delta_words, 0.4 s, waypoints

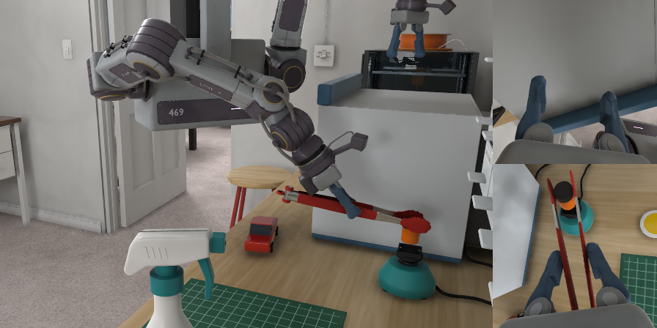R 193 290 779, 62 78 -3, -5 1 -100, 29. L 368 23 1071, 0 100 0, -89 0 -45, 72. Base. Camera 451, 0 26 96, 100 -1 0

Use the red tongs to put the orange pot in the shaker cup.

R right 1 down 8 near 1 tipaway 0 close 9 L right 0 tipaway 0 B500500500
